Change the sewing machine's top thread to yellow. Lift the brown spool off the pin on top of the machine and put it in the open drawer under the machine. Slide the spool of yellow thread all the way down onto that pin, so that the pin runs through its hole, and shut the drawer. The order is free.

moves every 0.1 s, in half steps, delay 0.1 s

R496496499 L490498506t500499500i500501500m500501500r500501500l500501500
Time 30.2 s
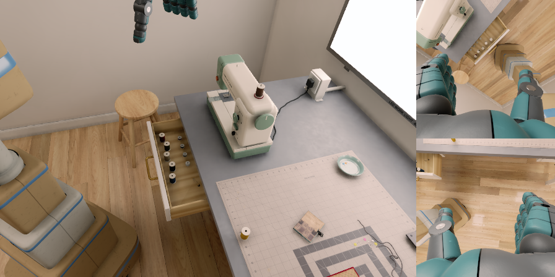C547 R458631244534592521536507407156t500404681i543593684m514593684r486593684l457593684e365604261 L473579431499600500453500412156t500597680i543407683m514407683r486407683l457407683e429536497

L497500505498500498500t500494500i500506500m500506500r500506500l500506500
L507504506499498496500t500488500i500512500m500512500r500512500l500512500
L521512507498496491500t500488500i500512500m500512500r500512500l500512500
L539522507497494485500t500490500i500511500m500511500r500511500l500511500
L559532509495490478500t500490499i500511500m500511500r500511500l500511500
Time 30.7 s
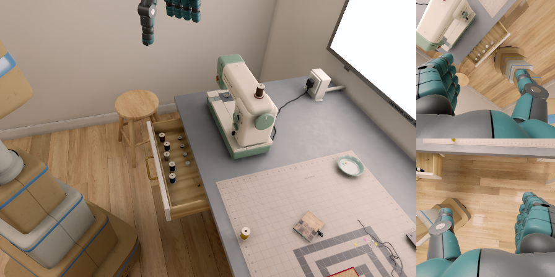C547 R458631244534592521536507407156t500404681i543593684m514593684r486593684l457593684e365604261 L478582431504600499455501411141t500586681i543419684m514419684r486419684l457419684e428537497

R496498501 L574538508493488474500t500490500i500511500m500511500r500511500l500511500
L582542510494488470500t500490500i500511500m500511500r500511500l500511500
L587544507495488468500t500490500i500511500m500511500r500511500l500511500
L589544507497488469500t500490500i500511500m500511500r500511500l500511500
L590546508497486469500t500490500i500511500m500511500r500511500l500511500
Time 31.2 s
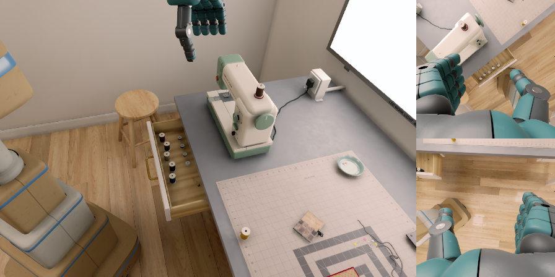C547 R458631244534592521536507407156t500404681i543593684m514593684r486593684l457593684e365604261 L502594433528596496466506406112t500573681i543435684m514435684r486435684l457435684e430547498

L590548510496486472500t500490500i500511500m500511500r500511500l500511500
L587548513495486476500t500490500i500511500m500511500r500511500l500511500
L586548517496486483500t500490500i500511500m500511500r500511500l500511500
L586550521495488487500t500490500i500512500m500512500r500512500l500512500
L587552523494488490500t500490500i500512500m500512500r500512500l500512500
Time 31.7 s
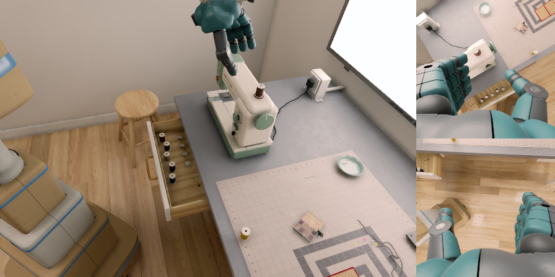C547 R458631244534592520536507407156t500404681i543593684m514593684r486593684l457593684e365604261 L528608437545589497479507403083t500560681i543451684m514451684r486451684l457451684e436573491

L586552527493486494500t500489500i500512500m500512500r500512500l500512500
L581548524491488496500t500489500i500506500m500506500r500506500l500506500
L569542521493490496500t500489499i500505499m500505499r500505499l500505499
L550530517497492495500t500488499
L530516511497494495500t500498499i500503499m500503499r500503499l500503499
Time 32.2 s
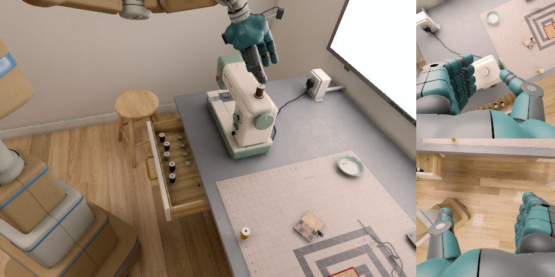C547 R458631244534592520536507407156t500404681i543593684m514593684r486593684l457593684e365604261 L550622444548588495489500401057t500547681i543463684m514463684r486463684l457463684e443587478

L513504505t500491498i500505499m500505499r500505499l500505499
Lt500496500i500500501m500500501r500500501l500500501
L496496499t500493499i500501500m500501500r500501500l500501500
Lt500487497i500504499m500504499r500504499l500504499
Lt500498500i500499500m500499500r500499500l500499500
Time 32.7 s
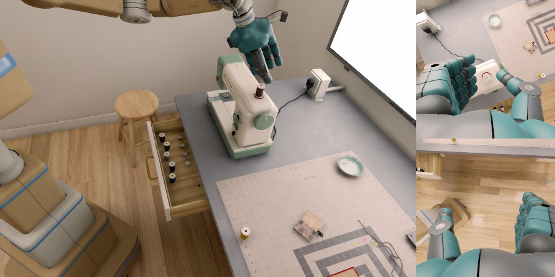C547 R458631244534592521536507407156t500404681i543593684m514593684r486593684l457593684e365604261 L554624445549587495491499400046t500539680i543466683m514466683r486466683l457466683e444588475

Lt500502501
L496494501
L494492501
L492490500
hold
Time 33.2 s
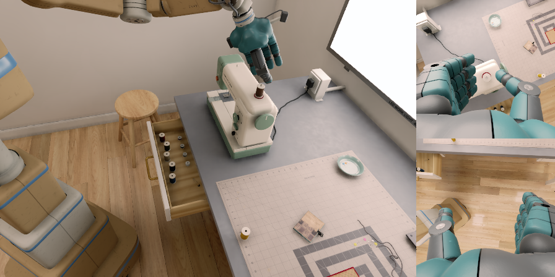C547 R458631244534592521536507407156t500404681i543593684m514593684r486593684l457593684e365604261 L554624445550587495491499400046t500538680i543465683m514465683r486465683l457465683e444588475

hold
hold
L496502499
L496512499
L494530499
L495544497
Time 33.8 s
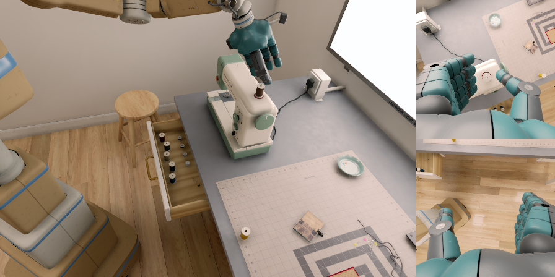C547 R458631244534592521536507407156t500404681i543593684m514593684r486593684l457593684e365604261 L553626445550587495491499400047t500538680i543465683m514465683r486465683l457465683e444589475

L497550497
L496546499
L494532499
L494518499
hold
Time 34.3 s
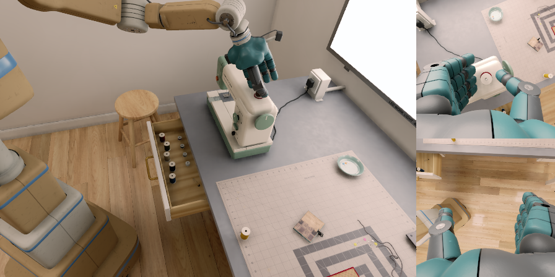C547 R458631244534592521536507407156t500404681i543593684m514593684r486593684l457593684e365604261 L553639445550587495491499400047t500538680i543465683m514465683r486465683l457465683e441595473

hold
Ll500499500
hold
Lt500498500i500502500m500502500r500502500l500502500
L496498501t500492500i500508500m500508500r500508500l500508500
Lt500488500i500511500m500511500r500511500l500511500
